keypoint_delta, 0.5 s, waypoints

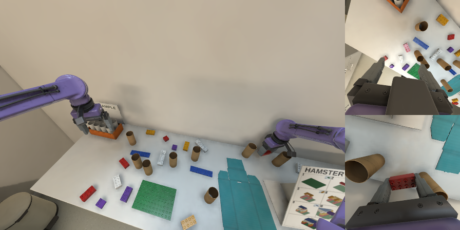R 549 641 375, 1 100 1, -97 1 -23, 62. L -333 414 357, 0 100 0, 98 0 20, 94. Base. Camera 719, 0 68 74, 100 0 0

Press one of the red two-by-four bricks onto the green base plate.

R418422484481501516518500478 L500500500 B500500500
